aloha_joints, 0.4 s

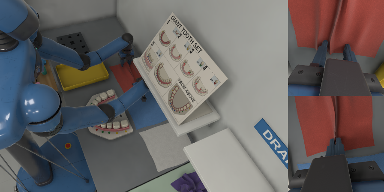R joints -25 40 50 33 -76 -71, 601 154 20, -1 58 -82, 100 2 0, 4. L joints 16 33 68 0 -101 -105, 605 365 14, -1 1 -100, -100 -1 0, 42. Torso joints 613. Base. Camera 163 -695 1252, 30 50 -81, 92 -38 10
[0.275, 0.577, 1.184, -0.007, -1.765, -1.834, 0.45, -0.431, 0.695, 0.867, 0.574, -1.334, -1.233, 0.04, 0.613, 0.000, 0.000, 0.000]

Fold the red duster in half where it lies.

[0.278, 0.574, 1.183, 0.000, -1.756, -1.835, 0.42, -0.431, 0.699, 0.854, 0.571, -1.328, -1.235, 0.06, 0.612, 0.000, 0.000, 0.000]
